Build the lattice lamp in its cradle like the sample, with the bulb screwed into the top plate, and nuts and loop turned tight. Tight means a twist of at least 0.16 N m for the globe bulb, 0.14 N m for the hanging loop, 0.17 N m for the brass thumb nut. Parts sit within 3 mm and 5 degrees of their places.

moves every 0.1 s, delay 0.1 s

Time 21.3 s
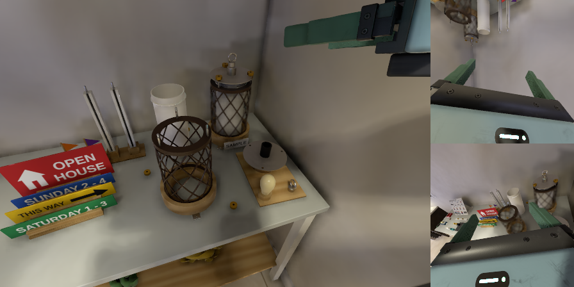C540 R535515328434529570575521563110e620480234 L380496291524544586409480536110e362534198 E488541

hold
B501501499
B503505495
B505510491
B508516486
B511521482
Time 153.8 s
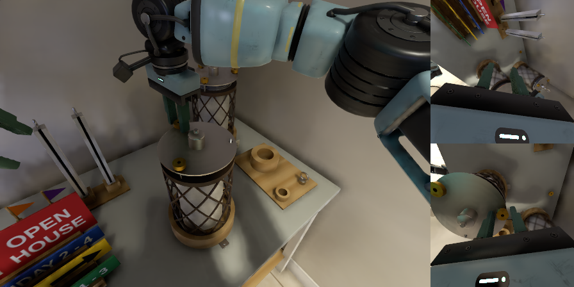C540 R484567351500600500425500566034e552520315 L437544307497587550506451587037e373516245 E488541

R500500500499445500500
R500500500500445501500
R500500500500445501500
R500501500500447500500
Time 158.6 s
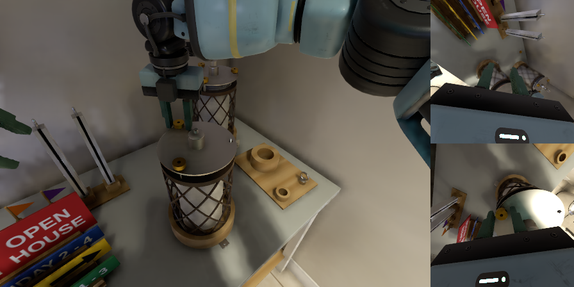C540 R484567351500600500600500492034e550511311 L437543307497587550506451587037e373516245 E488541

R500501500500446500500
R499500500500446500500
R499500500500446500500
R500500500500445501500
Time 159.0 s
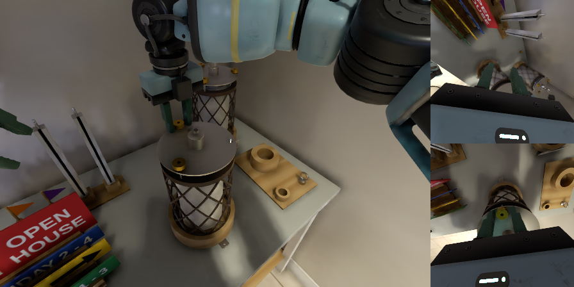C540 R484567351500600500574500568034e551514313 L437544307497587550506451587037e373516245 E488541

R500500500499445501500e501503501
R500500500499445500500
R500500500500446500500
R500500500500446500500
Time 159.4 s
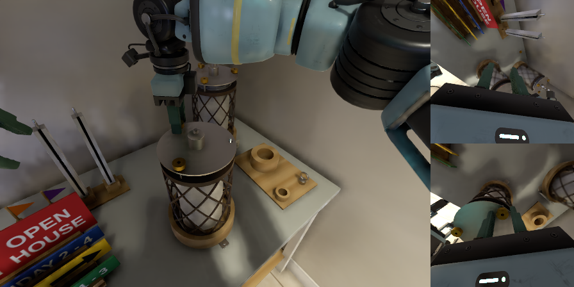C540 R484567351500600500489500599034e551517314 L437544307497587550506451587037e373516245 E488541

R500499500500445501500
R500500500500446501500
R500501500500446500500
R500500500500445500500
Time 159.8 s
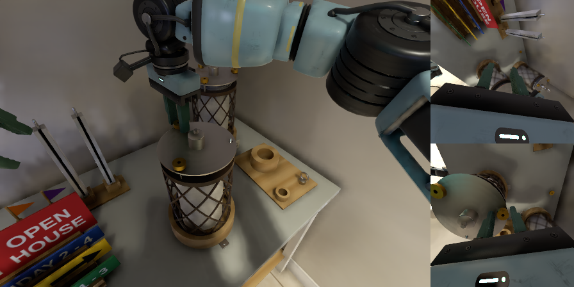C540 R484567351500600500420500560034e552520315 L437544307497587550506451587037e373516245 E488541

R500500500500445500500
R500500500500446500500
R500499500500446500500e499500500
R500500500500448500500
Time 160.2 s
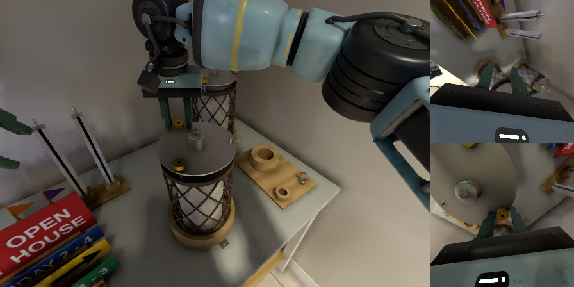C540 R484567351500600500400500491034e552522316 L437544307497587550506451587037e373516245 E488541

R500500500500457500500
R500500500499472500480
R500500500500506500500
R500501500500537500500
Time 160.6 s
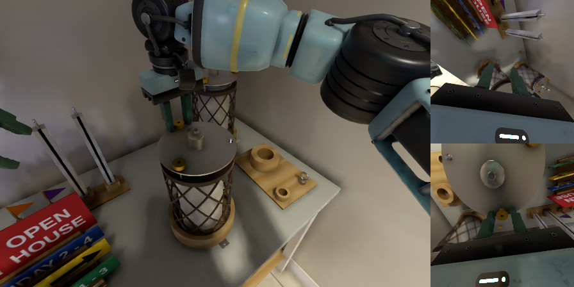C540 R484567351500600500425500434029e552523316 L437544307497587550506451587037e373516245 E488541

R500501500500551500500
R500501500500554500500
R500500500500554500500
R500501500500554499500e499494498
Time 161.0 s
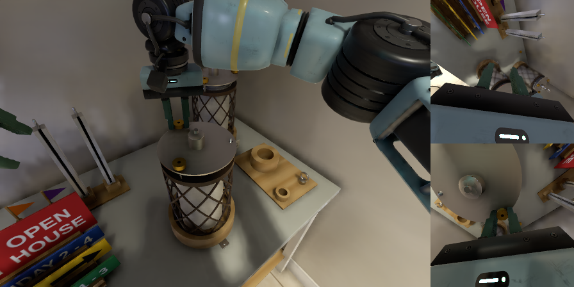C540 R484567351500600500400500505023e552521315 L437544307497587550506451587037e373516245 E488541

R501501500500553499500
R501501500500553499500
R501501500500554499500
R501501500500554499500e499494499
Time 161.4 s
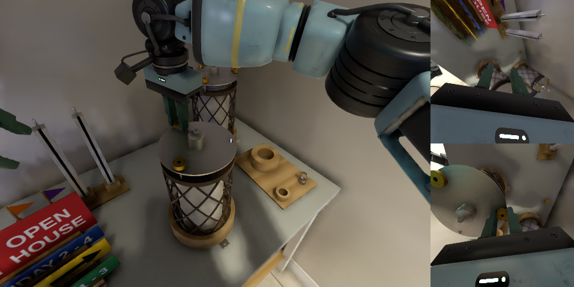C540 R484567351499600500428500569023e552519315 L437544307497587550506451587037e373516245 E488541

R502501500500554499500
R502501499500553499500
R502501499500553499500e498492497
R502501499499554499500
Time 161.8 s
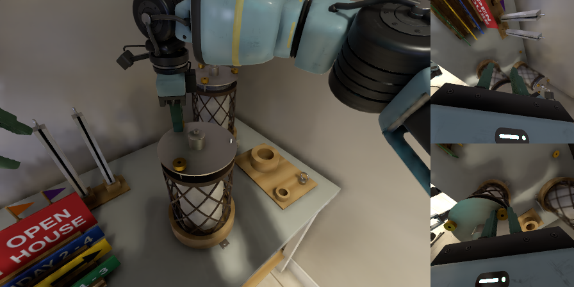C540 R484567351499600501501499600023e552517314 L437544307497587550506451587037e373516245 E488541

R501501498499554499500
R501501498500553499500
R501501498499553499500
R501501498499553499500
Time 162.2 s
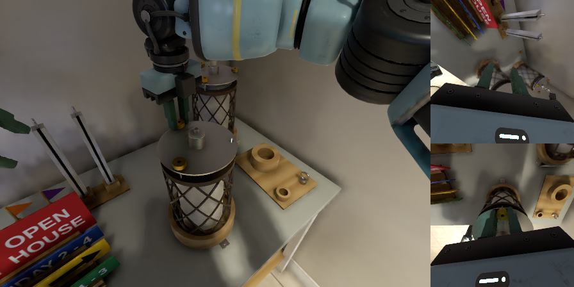C540 R484566351499600501573500568023e551513312 L437543307497587550506451587037e374515245 E488541

R501501497500553499500
R500501497500553499500e497490495
R500501497499554499500
R500501498499552499500
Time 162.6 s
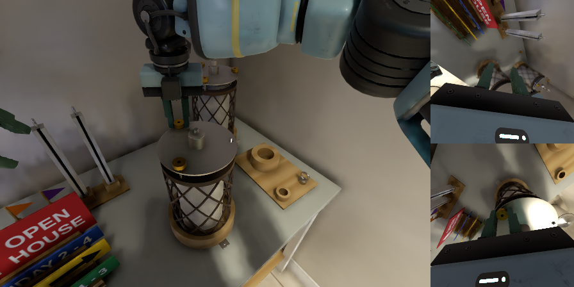C540 R484567351500600501600500494023e550511311 L437543307497587550506451587037e373515245 E488541

R500501498499542499500
R500501498499530499500
R500501498499517499500
hold
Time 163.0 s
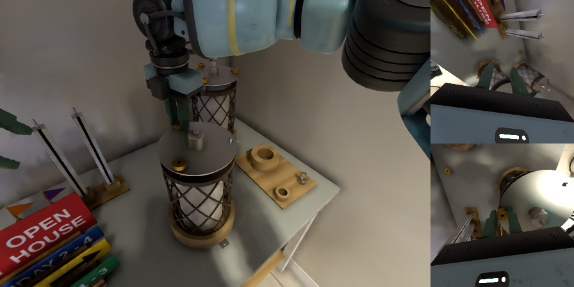C540 R484567351500600501576501435023e549509310 L437544307497587550506451587037e373516245 E488541

hold
R500501498500522500500
R500501498500546499500
R500501498499555499500
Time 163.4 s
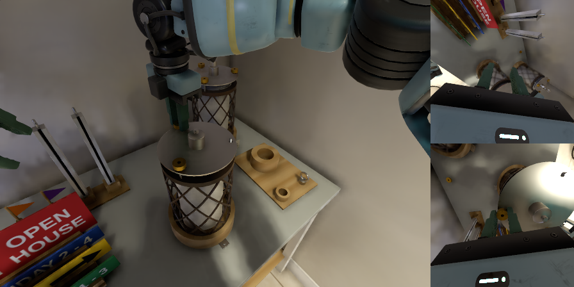C540 R484567351500600501563501422023e549508310 L437544307497587550506451587037e373516245 E488541

R500501498500552500500e494490494
R499501499500539500500
R499501499499524499500
R499501499499511500500
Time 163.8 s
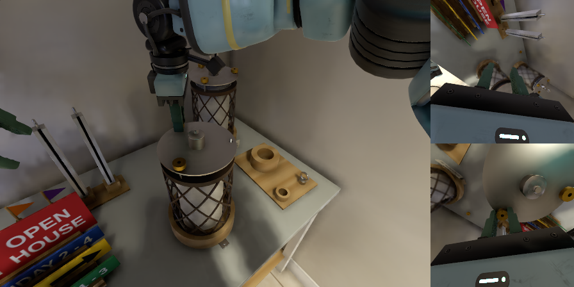C540 R484567351500600500492500400023e547504307 L437544307497587550506451587037e373516245 E488541

R500501499500504500500
hold
hold
R500501499500482500511
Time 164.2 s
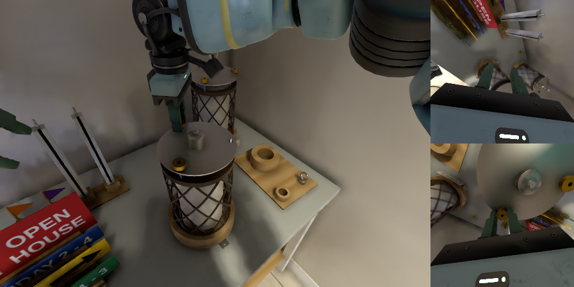C540 R484567351500600500486500401023e547504307 L437544307497587550506451587037e373516245 E488541

R499501499500462500500
R499501499499455500500
R500500501499455500500
R500500501500455501500
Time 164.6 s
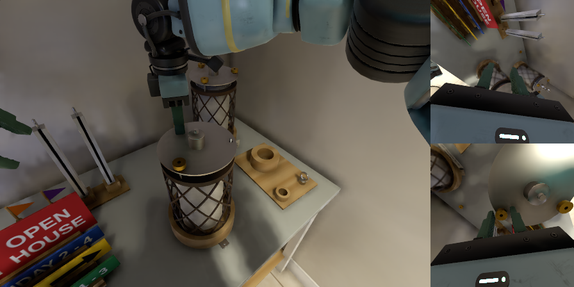C540 R484567351500600500538500407034e548507309 L437544307497587550506451587037e373516245 E488541

R500500500500455501500
R500500500500455500500
R500500500500455500500
R500500500500455500500
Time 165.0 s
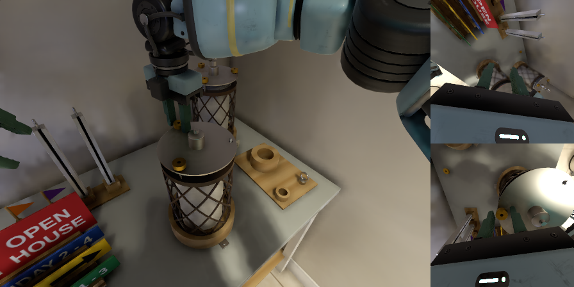C540 R484567351500600500584500445034e549510311 L437543307497587550506451587037e373516245 E488541

R500500500500456500500e501504502
R500500500500463500500
R500499500500475501480
R500500500500504501500
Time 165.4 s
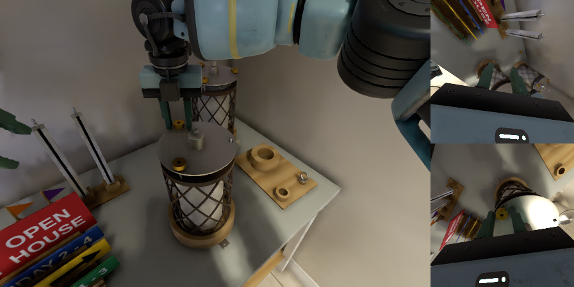C540 R484567351501600500600499506034e550512312 L437543307497587550506451587037e373515245 E488541

R500501500500534500500
R500501500500548499500
R501501500500549499500
R501501500500540499500e497493496
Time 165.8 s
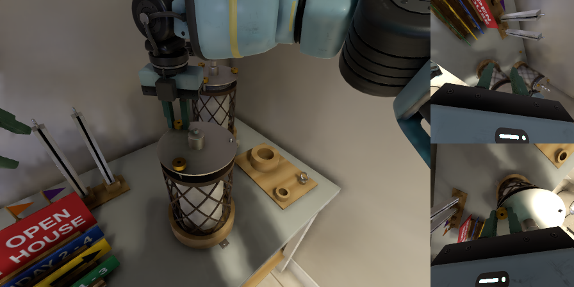C540 R484567351500600500596500471023e550511311 L437543307497587550506451587037e373515245 E488541

R501501500500530500500
R501500500500518500500
R501500500
hold
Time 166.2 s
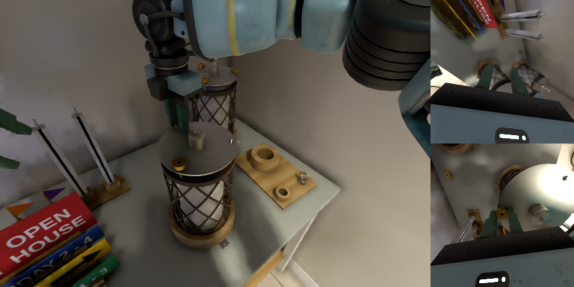C540 R484567351500600500573500432024e549509310 L437544307497587550506451587037e373516245 E488541

hold
R501500500500524499500
R501500500500547499500
R500500499500555500500
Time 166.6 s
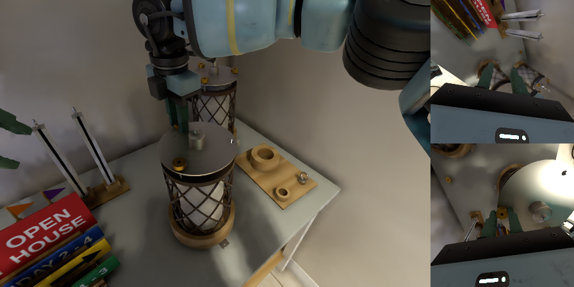C540 R484567351500600500562500422025e549508310 L437544307497587550506451587037e373516245 E488541

R501500499500553500500e495490494
R501500498499539499500
R500500498499524499500
R500500498499512500500
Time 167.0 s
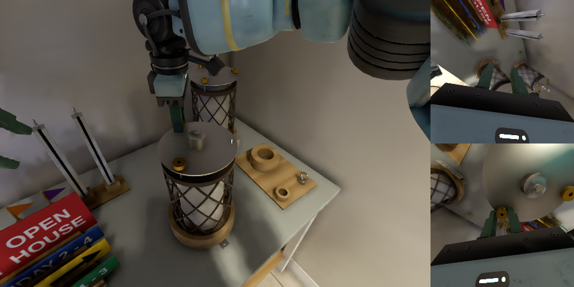C540 R484567351500600500495500400025e547505307 L437544307497587550506451587037e373516245 E488541

R500500497
hold
hold
R500500498500500500512
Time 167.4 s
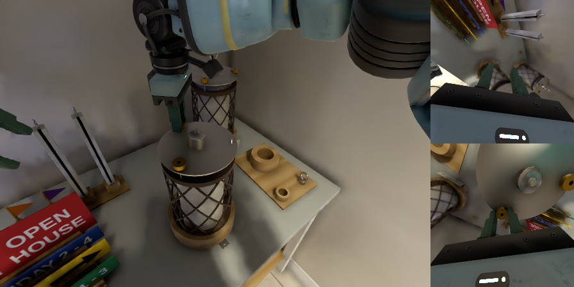C540 R484567351500600500484500401024e547504307 L437544307497587550506451587037e373516245 E488541

hold
hold
hold
R500499500
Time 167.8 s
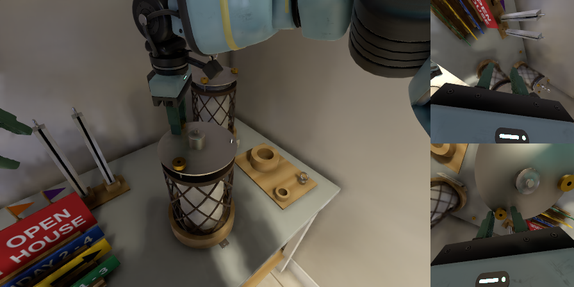C540 R484567351500600500484500401036e547504307 L437544307497587550506451587037e373516245 E488541

R500494500
R500486499
R500475497500498500500
R500466493500496500500
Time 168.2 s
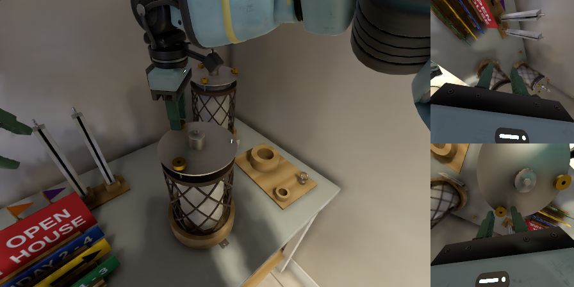C540 R484563351500600500484500401036e547503307 L437544307497587550506451587037e373516245 E488541

R503461484502492500500
R506460475503488500500
R511462467503485500500
R517467464502484500500
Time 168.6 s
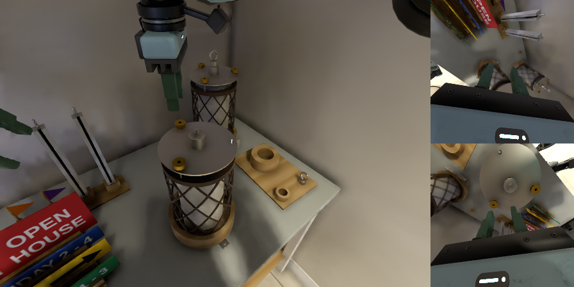C540 R486546342500600504499504400036e551494302 L437544307497587550506451587037e373516245 E488541

R524473464503484501500
R530480465503484501500e547487491
R534490472504485502500e553504502
R536500482506488503500e555516508
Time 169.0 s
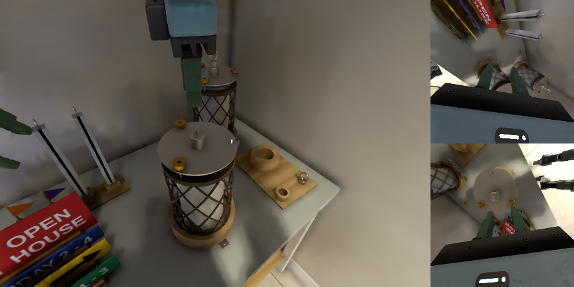C540 R497535327497600509523509403036e568485296 L437544307497587550506451587037e373516246 E488541

R535509492509491505500e554520507
R530514499512493507500e551523504
R522517505514496508500e544522501
R515518507515498509500e536521500
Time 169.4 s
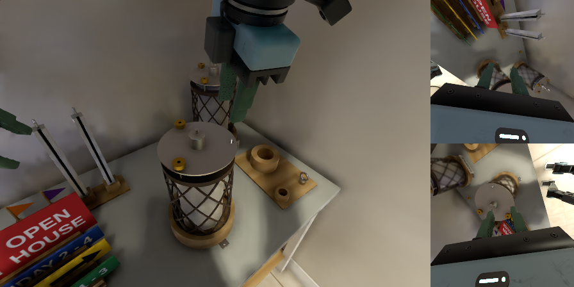C540 R511540324486596524534527410036e592492298 L437544307497587550506451587037e373515245 E488541

R509513505513499508500e527519501
R506508502511500507500e520514499
R506502499507501504500
R506499496504501502500
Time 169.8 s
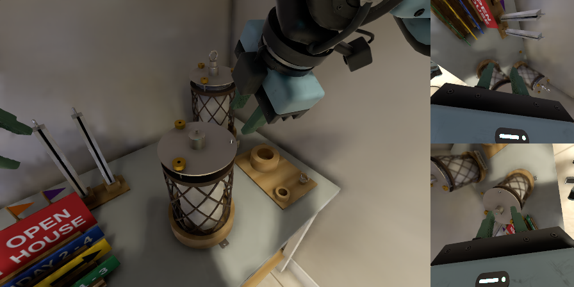C540 R515545325476588541530547417036e604500297 L437544307497587550506451587037e373516245 E488541

R503498497
hold
R500500500
hold
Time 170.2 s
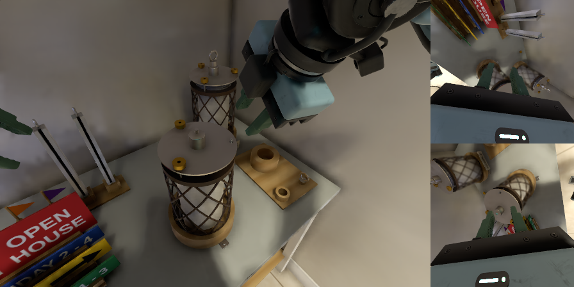C540 R516544324475586544529550418036e607501296 L437544307497587550506451587037e373516245 E488541

B500500499
B502499493
B505497481
B509494467
B512491454
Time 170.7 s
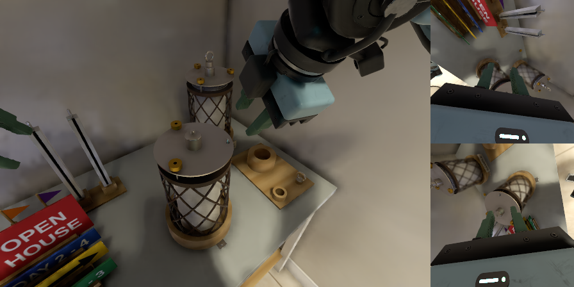C540 R516544324475586544529550418036e607501297 L437544307497587550506450587037e374516246 E488541

B515489444
B517488436
B518487430
B519487427
